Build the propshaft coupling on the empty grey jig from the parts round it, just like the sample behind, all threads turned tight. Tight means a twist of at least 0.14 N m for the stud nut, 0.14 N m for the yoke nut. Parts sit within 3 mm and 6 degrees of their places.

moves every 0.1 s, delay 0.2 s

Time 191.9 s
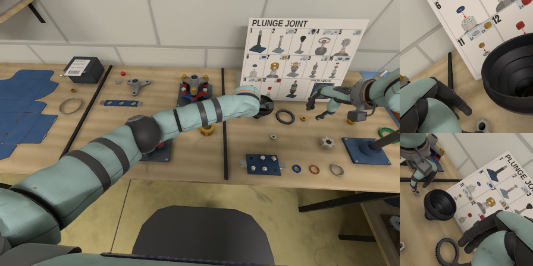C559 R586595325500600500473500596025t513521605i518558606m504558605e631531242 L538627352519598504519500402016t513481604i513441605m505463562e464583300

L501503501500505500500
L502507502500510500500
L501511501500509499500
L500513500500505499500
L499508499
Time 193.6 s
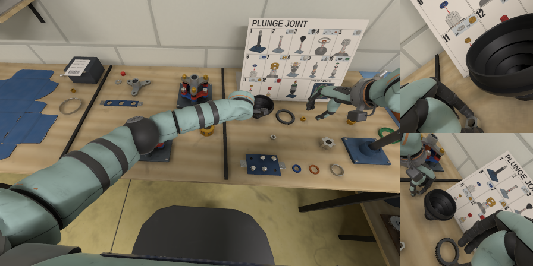C559 R586595325500600500473500596025t513521605i518558606m504558605e631531242 L539633353520598501507500400007t512475604i513448606m505463562e463584300

Lt501494498m500500497
Lt501493498i501506498
Lm500500497
Lm500500497
hold
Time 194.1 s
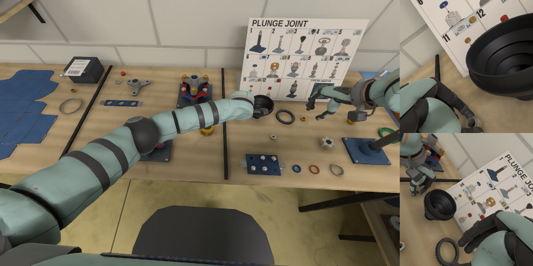C559 R586595325500600500473500596025t513521605i518558606m504558605e631531242 L539633353520598501507500400006t513475604i513449605m505463560e463584300

Lm500500497
L498492499
L497482499
L488474497500502500500m500500498e484494508
L472469493500506501500e465497511
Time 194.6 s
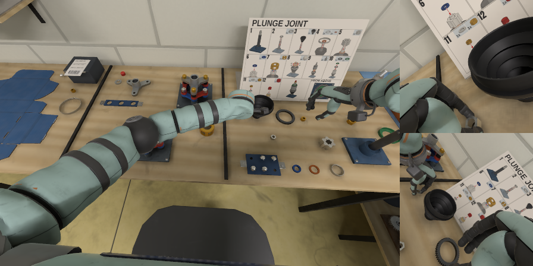C559 R586595325500600500473500596025t513521605i518558606m504558605e631531242 L539630353520598501507500400006t513474604i513449605m506463556e462583300

L457471490500510501500e449501509
L446478489500512501500e439502505
L441484488500513501500e435500499
L440487487499513501500e434497493
L440488486499514501500e435492488
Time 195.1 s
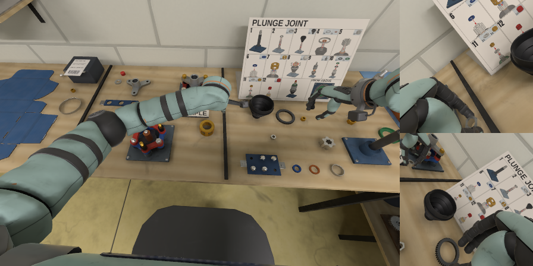C559 R586595325500600500473500596025t513521605i518558606m504558605e631531242 L516617348519598499489501401006t513474604i513449605m506463554e434583304

L440488486499514500500e436489484
L439488487499513500500e438485479
L439489487499513500500
L439488487499514500500
L439488487499514500500
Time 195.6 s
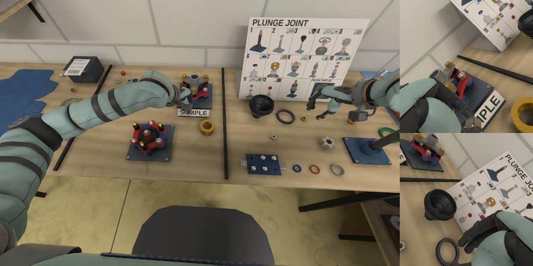C559 R587595325500600500473500596025t513521605i518558606m504558605e631531242 L484611342518598494465501406006t513474604i513449605m506463554e399577294

L442492487499513500500
L448498489499512500500
L462506492499509500500
L480513496
L493512499500501500500
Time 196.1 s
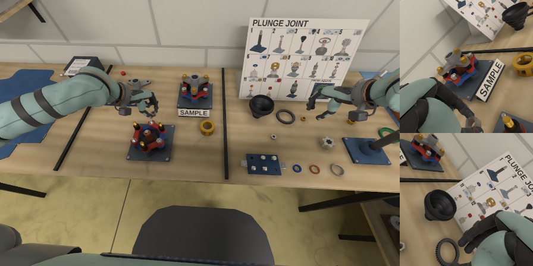C559 R587595325500600500473500596025t513521605i518558606m504558605e632531243 L456609336516598489445500417006t513474604i513449605m506463554e378565276

L499506499
hold
hold
hold
L500500498
L501503498499500501500
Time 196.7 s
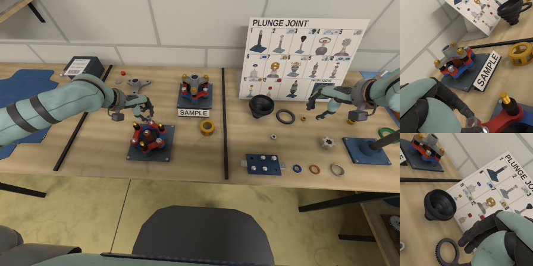C559 R587595325500600500473500596025t513521605i518558606m504558605e631531242 L455613336516598489444500417006t513474604i513449605m506463554e377566275

L501506498
L500507499
L500507499
L500506499
L499503499
